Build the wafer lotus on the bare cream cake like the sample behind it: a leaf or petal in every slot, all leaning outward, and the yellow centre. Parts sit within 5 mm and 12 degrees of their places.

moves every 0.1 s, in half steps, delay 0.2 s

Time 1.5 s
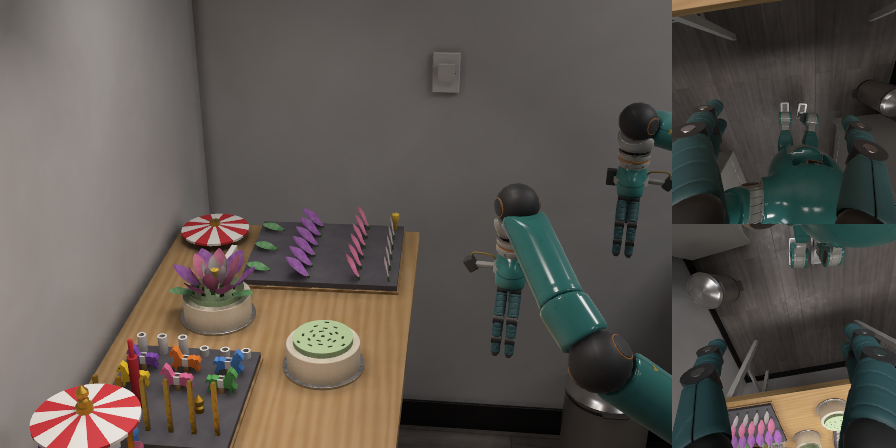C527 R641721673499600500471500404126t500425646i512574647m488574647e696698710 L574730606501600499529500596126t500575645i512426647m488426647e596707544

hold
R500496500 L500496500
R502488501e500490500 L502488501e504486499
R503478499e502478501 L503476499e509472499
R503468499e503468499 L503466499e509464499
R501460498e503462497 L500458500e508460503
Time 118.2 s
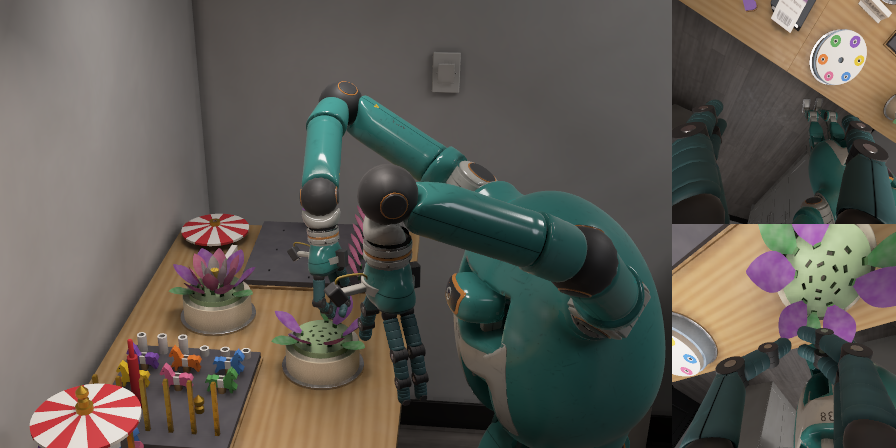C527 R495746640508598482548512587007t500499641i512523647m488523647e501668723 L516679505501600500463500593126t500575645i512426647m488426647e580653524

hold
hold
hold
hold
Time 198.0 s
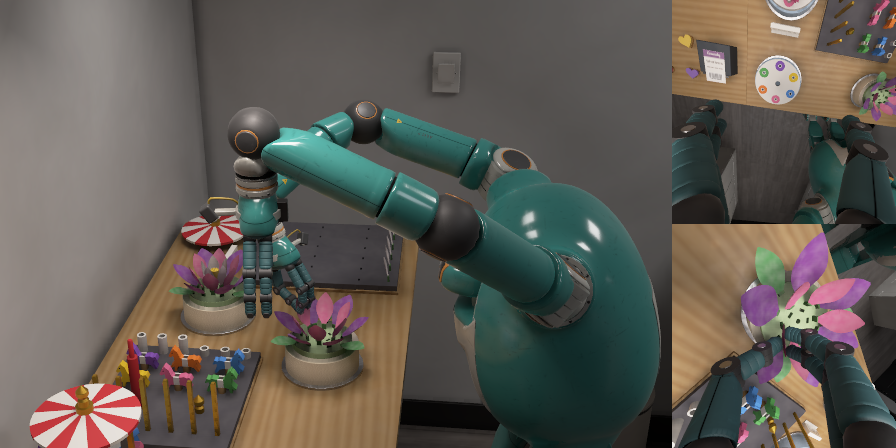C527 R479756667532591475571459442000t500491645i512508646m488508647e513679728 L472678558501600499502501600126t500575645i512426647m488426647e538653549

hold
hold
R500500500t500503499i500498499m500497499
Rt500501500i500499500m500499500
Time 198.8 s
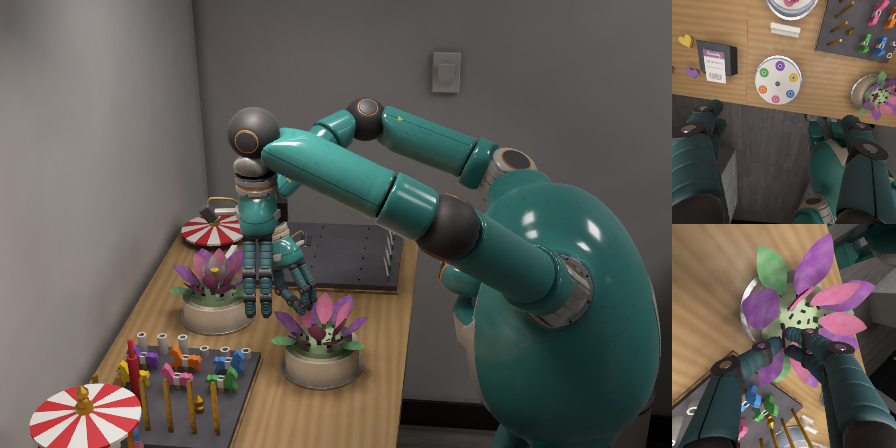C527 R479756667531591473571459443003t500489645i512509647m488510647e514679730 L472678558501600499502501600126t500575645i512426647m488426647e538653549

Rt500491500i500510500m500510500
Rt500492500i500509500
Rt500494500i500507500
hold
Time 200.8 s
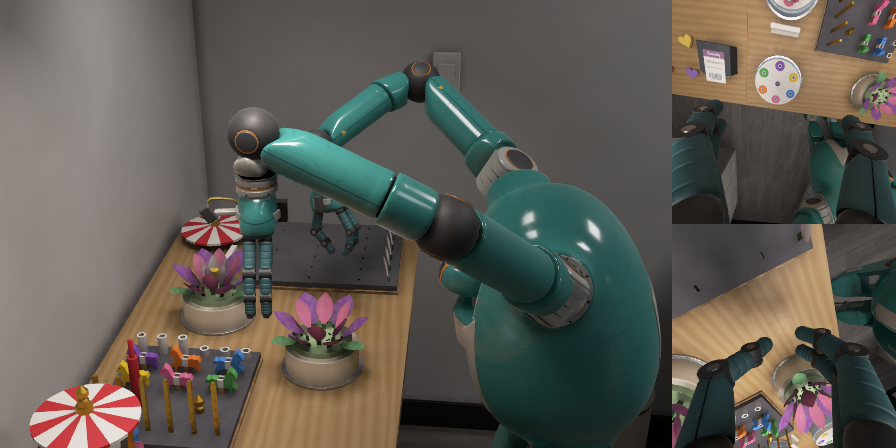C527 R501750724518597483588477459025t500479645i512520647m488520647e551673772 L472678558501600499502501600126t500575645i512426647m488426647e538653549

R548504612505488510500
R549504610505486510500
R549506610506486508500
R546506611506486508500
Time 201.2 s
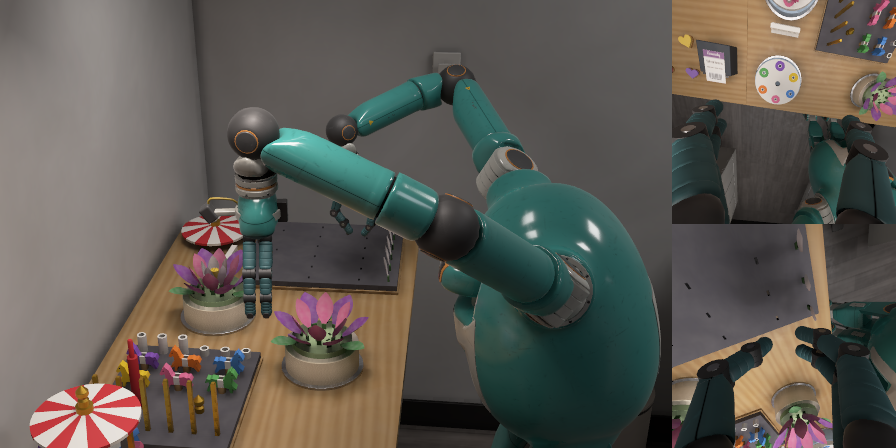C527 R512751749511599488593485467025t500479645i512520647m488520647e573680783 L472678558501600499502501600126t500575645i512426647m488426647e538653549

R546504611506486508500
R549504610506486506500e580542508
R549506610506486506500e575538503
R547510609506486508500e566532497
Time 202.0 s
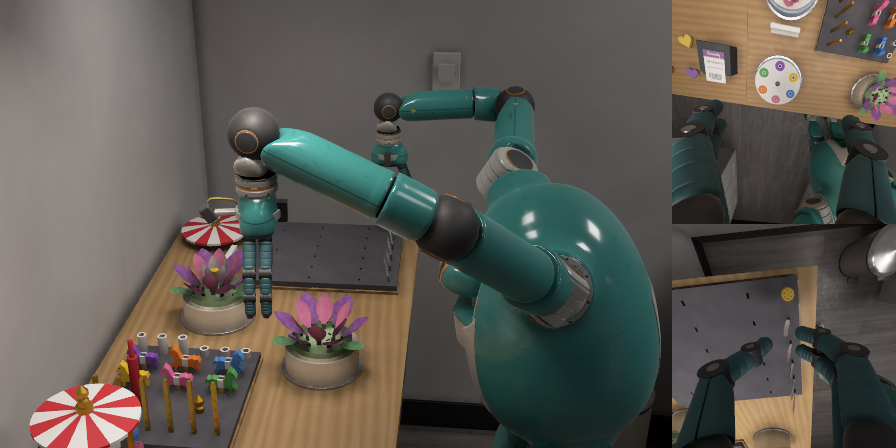C527 R532757797500600498599500486025t500479645i512520647m488520647e605695786 L472678557501600499502501600126t500575645i512426647m488426647e538653549

R506548513
R499524502502500501500
R498506499
hold
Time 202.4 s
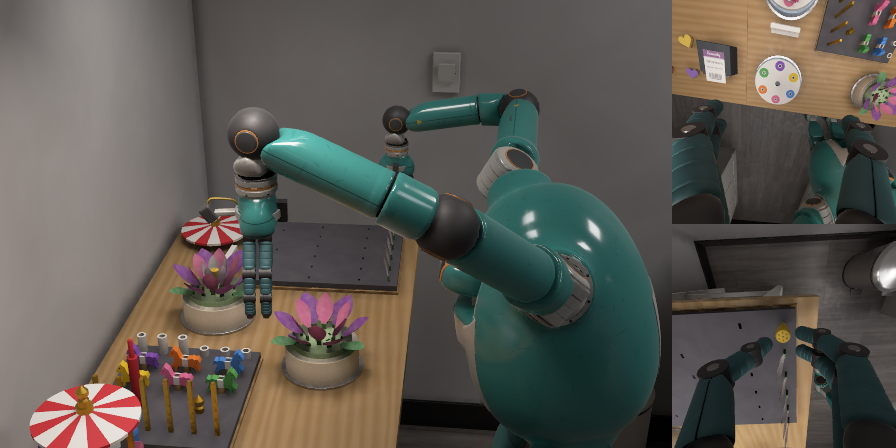C527 R534766803499600499599501488025t500479645i512520647m488520647e606695785 L472678558501600499502501600126t500575645i512426647m488426647e538653550

hold
R498514499
R497526501e492486499
R497524501501500503500e492484499
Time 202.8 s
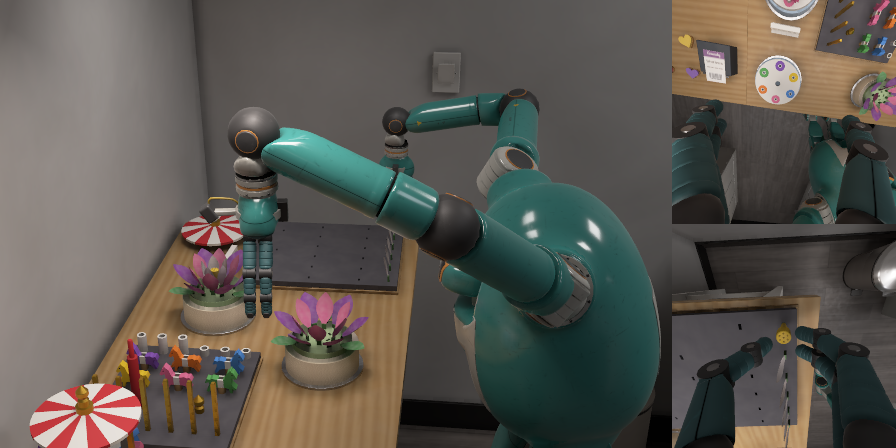C527 R534768803499600500599501488025t500479645i512520647m488520647e606695785 L472678558501600499502501600126t500575645i512426647m488426647e538653550

R498518499e494490500
hold
hold
hold
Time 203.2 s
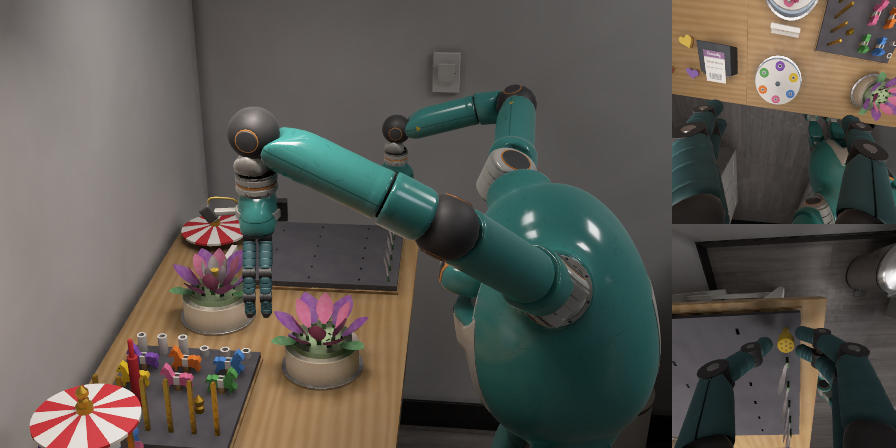C527 R534772803498600500599502488025t500479645i512520647m488520647e604692785 L472678557501600499502501600126t500575645i512426647m488426647e538653549

hold
Rt500504500i500495500m500494500
hold
Rt500504500i500495500m500494499
Rt500504500i500495500m500494499
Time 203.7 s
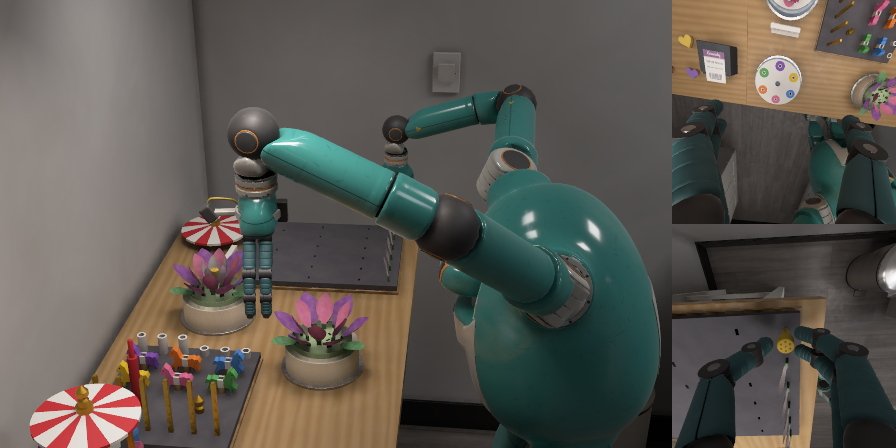C527 R534772803498600500599502488019t500481645i512517647m488517647e605692785 L472678558501600499502501600126t500575645i512426647m488426647e538653549

Rt500504500i500495500m500494500
Rt500504500i500495500
Rt500501500i500499500m500500499
Rt500504498i500497498m500498498
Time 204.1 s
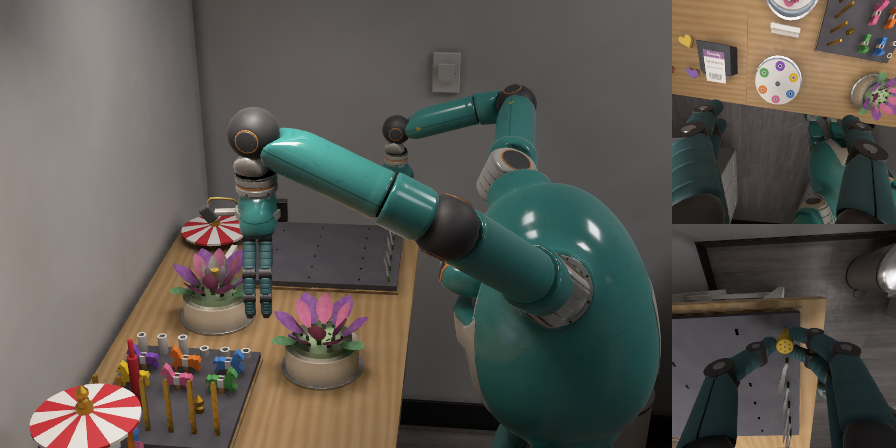C527 R534772803498600500599502488011t500484646i512513647m488511647e605692785 L472678558501600499502501600126t500575645i512426647m488426647e538653549

hold
Rt500505498i500495498m500496499
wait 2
R500492500i500496499m500497499
R500484500
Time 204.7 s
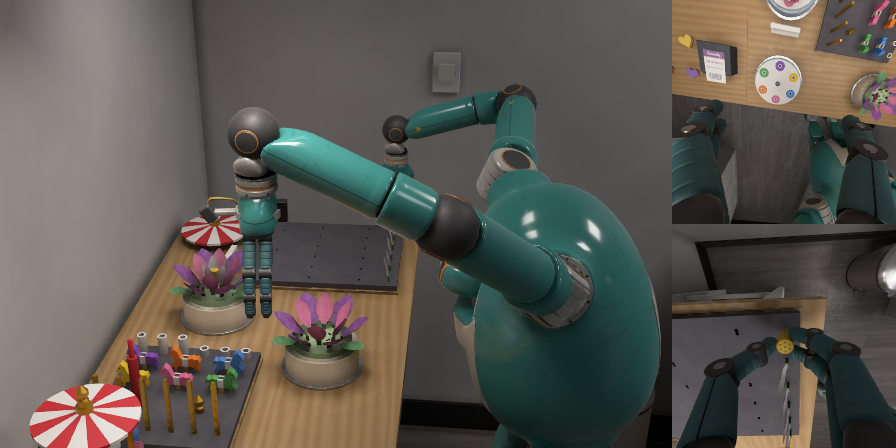C527 R534772803498600500599502488010t500485645i512513647m488511646e605692785 L472678558501600499502501600126t500575645i512426647m488426647e538653549

R500480500
R500474500
R500456500
R499438496
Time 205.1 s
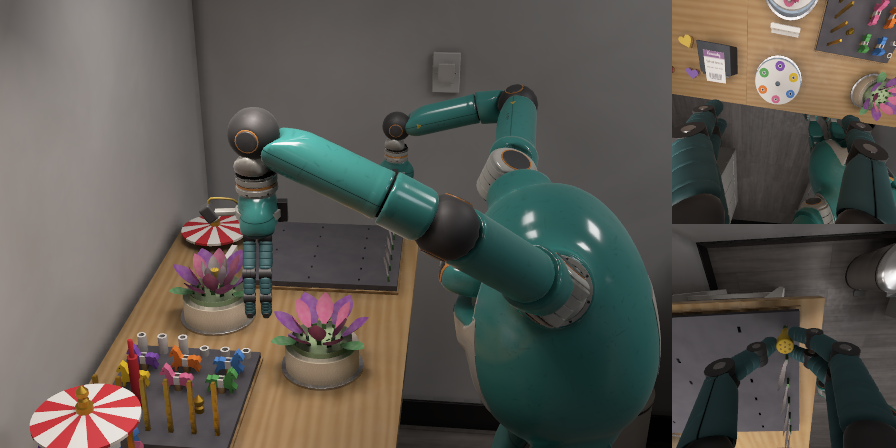C527 R534768803498600500599502488010t500485645i512513647m488511646e606692785 L472678558501600499502501600126t500575645i512426647m488426647e538653549

R494420475e504502499
R483414450501502498500e497502501
R473432419e484494503
R467458393501500498500e471488505
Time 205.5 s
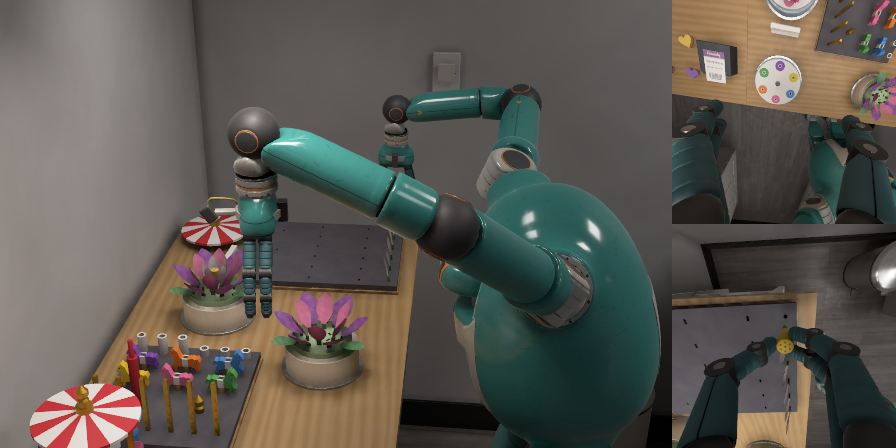C527 R533753799497600500599503488010t500485645i512513647m488511646e607692785 L472678558501600499502501600126t500575645i512426647m488426647e538653550

R464476384501500498500e460484505
R462484381e447480505
R462490381500500500500
R462490383502502501500
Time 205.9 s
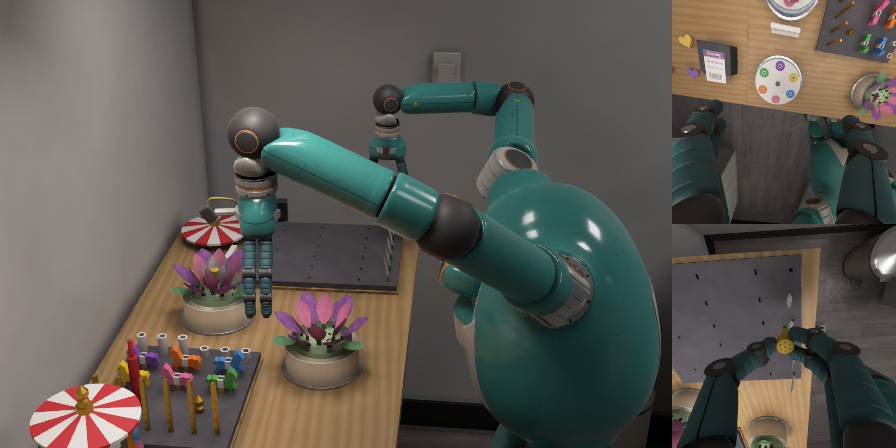C527 R526744776499600501599502487010t500485645i512513647m488511646e598689786 L472678558501600499502501600126t500575645i512426647m488426647e538653550

R463492380
R461490381500500500500
R462490381500500500500
R462492381500502500500
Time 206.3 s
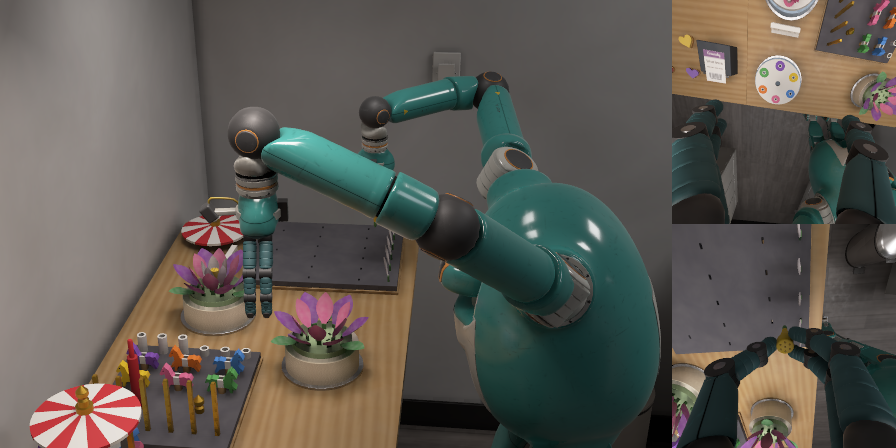C527 R517742749499600503599501487010t500485645i512513647m488511646e580681784 L472678558501600499502501600126t500575645i512426647m488426647e538653550

R462490381502502501500e392454450
R462490381e392452438
R461490381e396460426
R461490379500500500500e400466417
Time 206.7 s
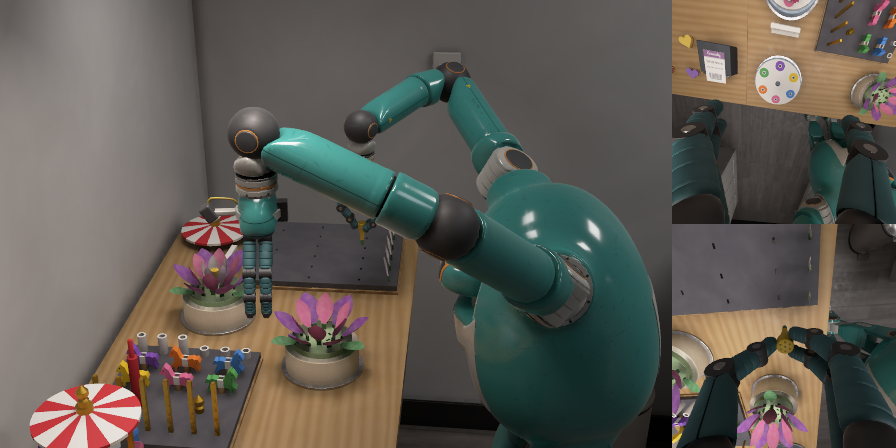C527 R509740722499600504599501486010t500485645i512513647m488511646e555671774 L472678558501600499502501600126t500575645i512426647m488426647e538653550

R463492380e407472409
R462490381500500500500e417478404
R463492380e425482398
R463492380502502501500
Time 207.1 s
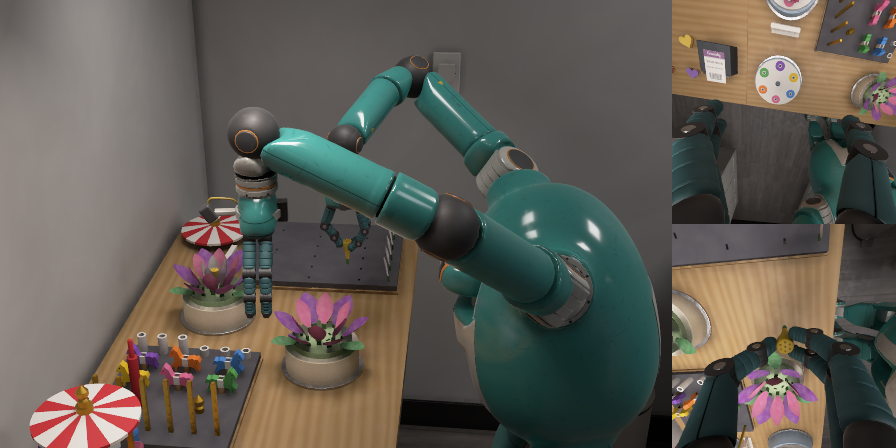C527 R501738695500600505599500486010t500485645i512513647m488511646e534665754 L472678558501600499502501600126t500575645i512426647m488426647e538653550

R463500380
R466516385
R471544406
R477566433
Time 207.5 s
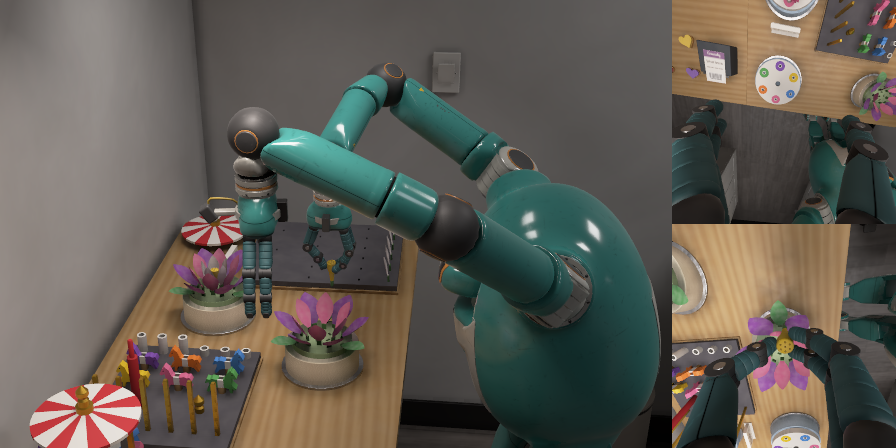C527 R493738669501600506599500485010t500485645i512513647m488511646e520664729 L472678557501600499502501600126t500575645i512426647m488426647e538653549

R488566466
R497550490
R500528500499500502500
hold
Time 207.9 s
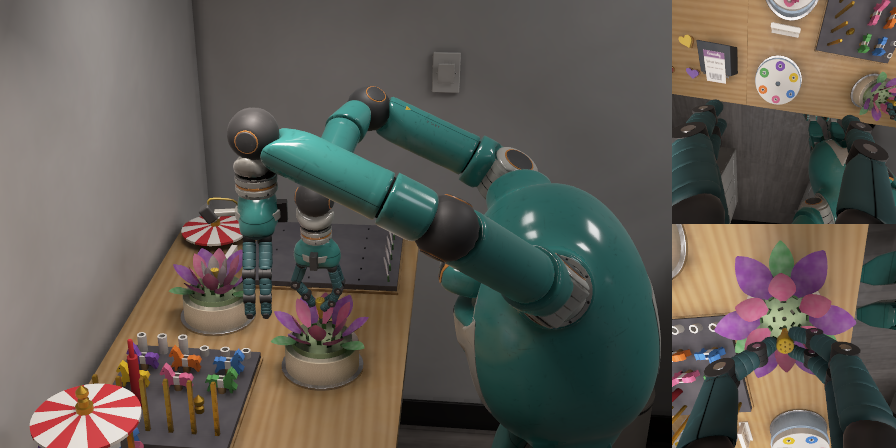C527 R489750656501600506599500485010t500485645i512513647m488511646e514671719 L472678557501600499502501600126t500575645i512426647m488426647e538653549

hold
hold
R501508509501500498500
R501514515499500496500
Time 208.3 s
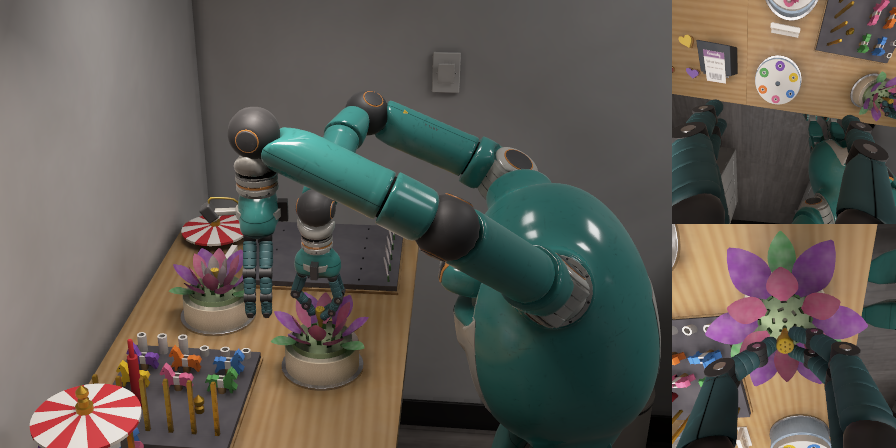C527 R489752656500600506599501485010t500485645i512513647m488511646e514672719 L472678557501600499502501600126t500575645i512426647m488426647e538653549

R499512510
R499508502
R499506497
R501506496
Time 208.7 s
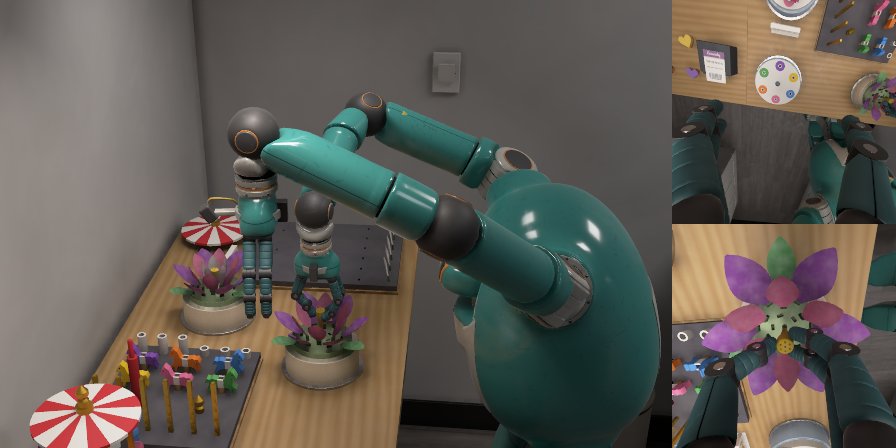C527 R489755658502600506599499485010t500485645i512513647m488511646e514673721 L472678558501600499502501600126t500575645i512426647m488426647e538653549

R501506498
R500506500
R499506502496500501500
R501508504493500502500
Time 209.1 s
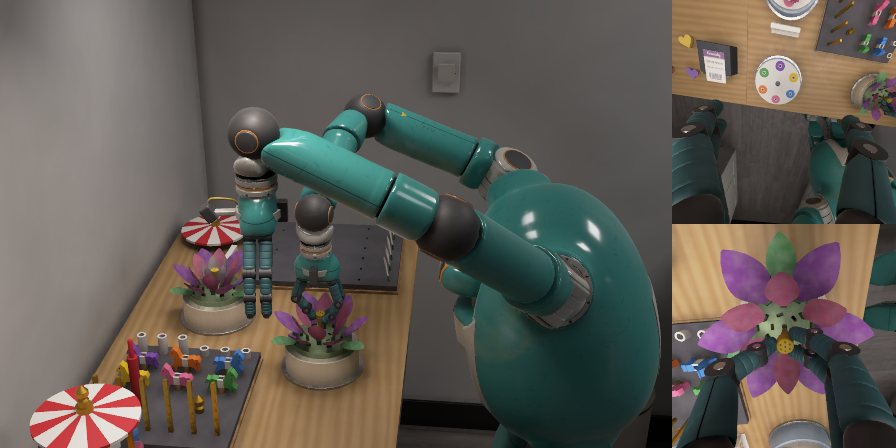C527 R489756658502600506599499485010t500485645i512513647m488511646e513674720 L472678558501600499502501600126t500575645i512426647m488426647e538653549

R500512506491500501500e504500518
R500512506491500501500
R501508503
hold
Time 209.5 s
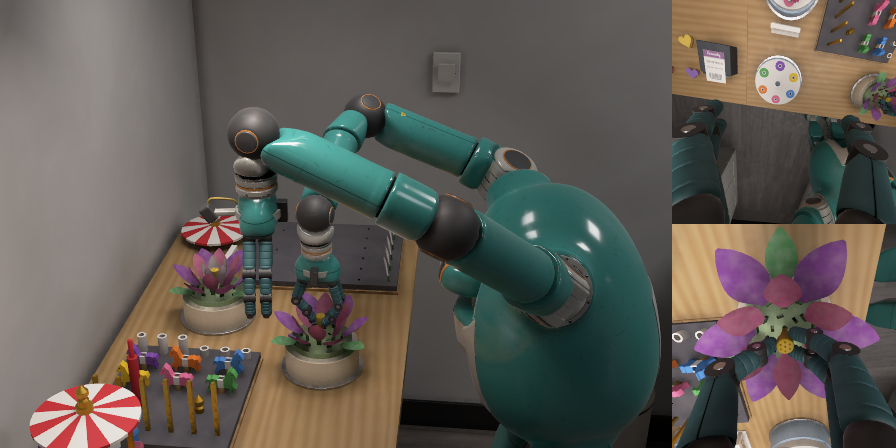C527 R489758658501600500599499485010t500485645i512513647m488511646e514675724 L472678558501600499502501600126t500575645i512426647m488426647e538653549

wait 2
Rt500502499i500498499m500499499
Rt500501500i500499500m500499500
Rt500498500i500502500m500502500
Rt500497500i500503500m500503500
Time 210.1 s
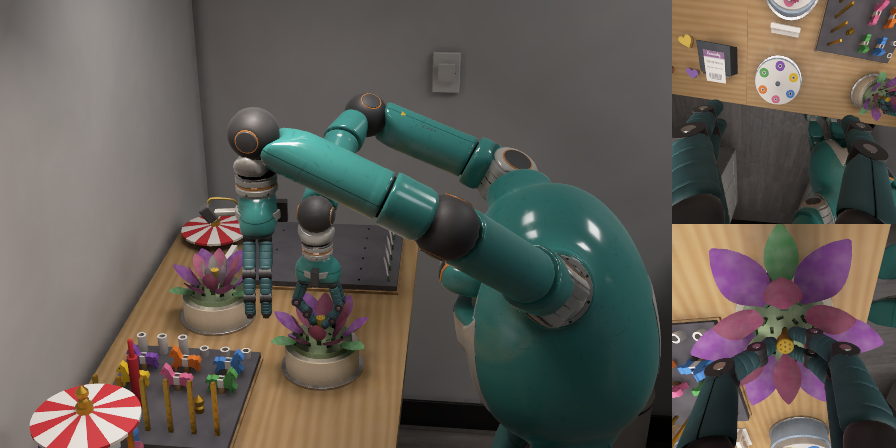C527 R489759659501600499599499485011t500484645i512513647m488512646e514675725 L472678558501600499502501600126t500575645i512426647m488426647e538653549

Rt500496500i500504500m500504500
Rt500495500i500506500m500507500
Rt500497500
hold
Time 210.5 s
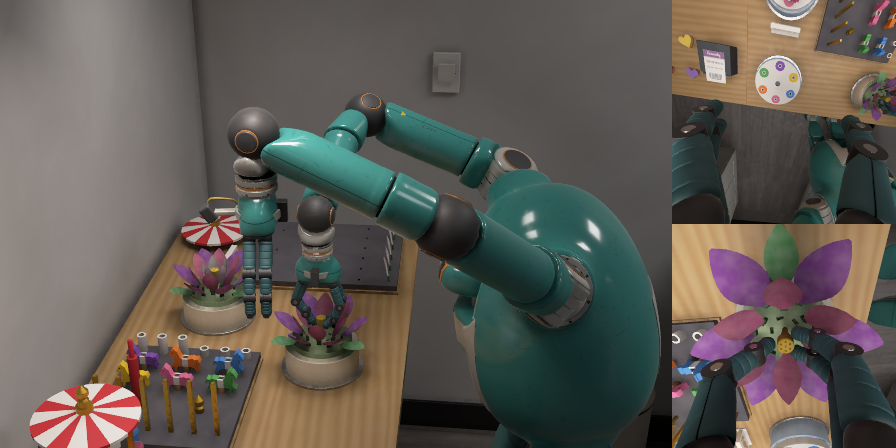C527 R489759659501600499599499485019t500480645i512517647m488516646e514675724 L472678558501600499502501600126t500575645i512426647m488426647e538653549

Rm500502500
hold
R500494500
R499482502
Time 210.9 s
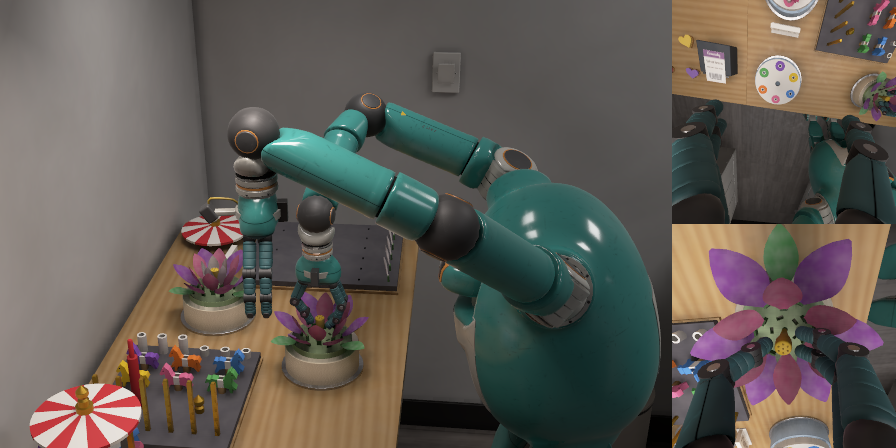C527 R489759659501600499599499485024t500479645i512520647m488520646e514675724 L472678558501600499502501600126t500575645i512426647m488426647e538653549

R499466502
R500452500
R511456523
R527472562499498496500
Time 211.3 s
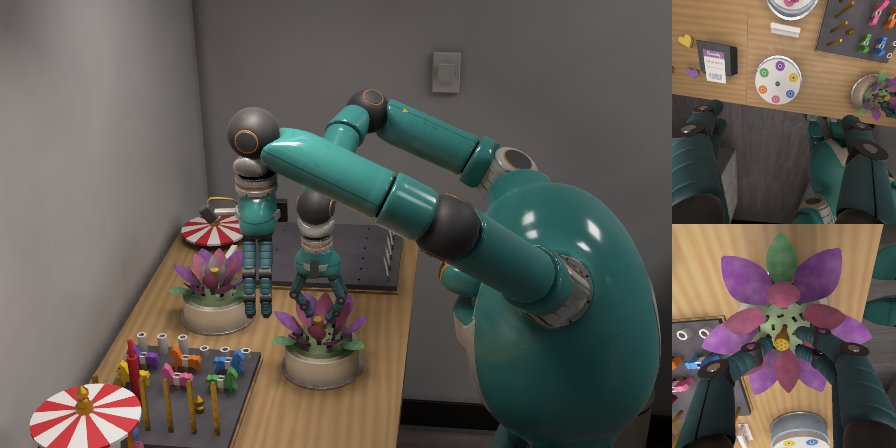C527 R489752659501600499599499485024t500479645i512521647m488520646e516672725 L472678558501600499502501600126t500575645i512426647m488426647e538653549

R540486594500498494500
R545496609500500494500
R547500609500500494500
R547500609500498494500
